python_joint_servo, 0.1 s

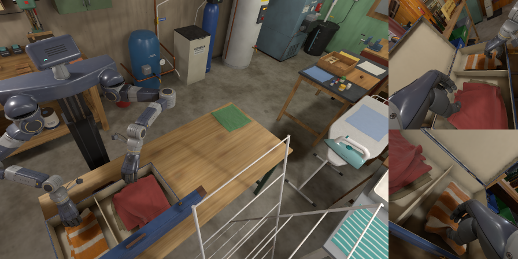R joints 80 54 -118 108 17 -54 54, 436 -237 72, 0 0 -100, 100 -1 0, 23, tips 15 31 124, 21 69 125, 4 68 125, -12 64 121, -27 66 109. L joints 40 91 -87 98 86 -57 9, 504 58 302, 0 0 -100, -64 77 0, 29, tips 15 -24 124, 21 -69 126, 4 -69 126, -13 -70 122, -28 -71 110. Torso joints 648. Base. Camera 1067 -86 1235, -49 47 -73, 62 78 9
right.servo_j([1.393, 0.944, -2.059, 1.884, 0.292, -0.949, 0.951])
right.gripper.move(0.023)
right.move_thumb(0.015, 0.031, 0.124)
right.move_index(0.021, 0.069, 0.125)
right.move_middle(0.004, 0.068, 0.125)
right.move_ring(-0.012, 0.064, 0.121)
right.move_little(-0.027, 0.066, 0.109)
left.servo_j([0.702, 1.588, -1.510, 1.708, 1.498, -0.986, 0.158])
left.gripper.move(0.029)
left.move_thumb(0.015, -0.024, 0.124)
left.move_index(0.021, -0.069, 0.126)
left.move_middle(0.004, -0.069, 0.126)
left.move_ring(-0.013, -0.070, 0.122)
left.move_little(-0.028, -0.071, 0.110)
torso.move(0.648)
base.move(0.000, 0.000, 0.000)

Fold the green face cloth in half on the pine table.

right.servo_j([1.382, 0.966, -2.025, 1.915, 0.329, -0.983, 0.941])
right.gripper.move(0.030)
right.move_thumb(0.015, 0.024, 0.125)
right.move_index(0.021, 0.070, 0.126)
right.move_middle(0.004, 0.070, 0.126)
right.move_ring(-0.012, 0.071, 0.121)
right.move_little(-0.027, 0.072, 0.109)
left.move_thumb(0.015, -0.025, 0.125)
left.move_index(0.021, -0.068, 0.125)
